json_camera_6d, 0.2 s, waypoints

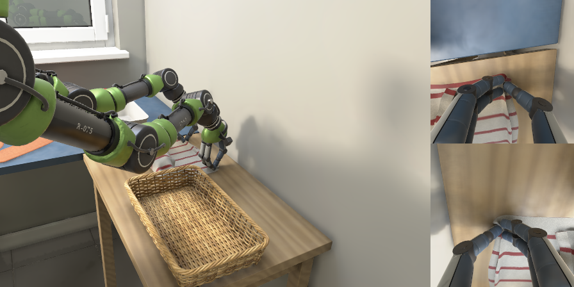R -7 67 1180, -4 90 44, -77 25 -59, 0, tips 0 -9 145, 12 5 146, -12 6 146. L -118 -23 1355, -4 90 44, 96 -8 27, 0, tips 0 11 146, 12 -5 146, -12 -5 146. Base. Camera 1389, 5 -90 -43
{"right": {"position": [-0.007, 0.067, 1.180], "rotation": [0.639, 0.366, -0.676, -0.768, 0.255, -0.588], "gripper": 0.000, "thumb": [0.000, -0.009, 0.145], "index": [0.012, 0.005, 0.146], "middle": [-0.012, 0.006, 0.146]}, "left": {"position": [-0.118, -0.023, 1.355], "rotation": [-0.276, -0.432, 0.859, 0.960, -0.084, 0.266], "gripper": 0.000, "thumb": [0.000, 0.011, 0.146], "index": [0.012, -0.005, 0.146], "middle": [-0.012, -0.005, 0.146]}, "base": [0.000, 0.000, 0.000]}

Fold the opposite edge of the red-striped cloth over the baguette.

{"right": {"position": [-0.010, 0.074, 1.180], "rotation": [0.640, 0.362, -0.678, -0.767, 0.243, -0.594], "gripper": 0.000, "thumb": [0.000, -0.006, 0.145], "index": [0.012, 0.002, 0.146], "middle": [-0.012, 0.003, 0.146]}, "left": {"position": [-0.121, -0.016, 1.357], "rotation": [-0.275, -0.426, 0.862, 0.960, -0.069, 0.272], "gripper": 0.000, "thumb": [0.000, 0.007, 0.145], "index": [0.012, -0.001, 0.147], "middle": [-0.012, -0.002, 0.146]}, "base": [0.000, 0.000, 0.000]}
